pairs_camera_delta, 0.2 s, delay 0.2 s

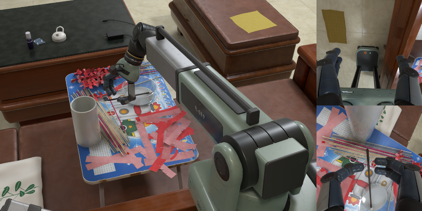R -143 -23 1382, -42 79 44, -70 -59 40, 21, tips 0 -19 128, 12 18 130, -12 18 130. L -264 293 571, 0 76 65, -27 -63 73, 126, tips 0 75 145, 12 -74 147, -12 -74 147. Camera 1209, 0 -76 -65

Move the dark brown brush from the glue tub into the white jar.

R: position x=-2 y=+3 z=+1 rotation rx=+0.1 ry=+0.0 rz=+0.0 grip=+2 thumb thumb_x=+0 thumb_y=-2 thumb_z=+1 index index_x=+0 index_y=+1 index_z=+0 middle middle_x=+0 middle_y=+1 middle_z=+0 | L: position x=+0 y=+0 z=+0
